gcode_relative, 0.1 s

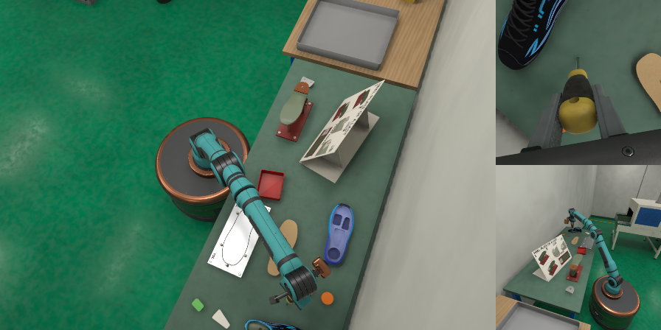R 736 -668 169, -7 -10 -99, -82 57 0, 31. Base. Camera 750 -811 1588, -21 38 -90, 95 31 -9

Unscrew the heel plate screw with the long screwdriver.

G91 G1 X-0.5 Y2.0 Z5.2 A0.4 B-0.1 C-0.5 S21.6
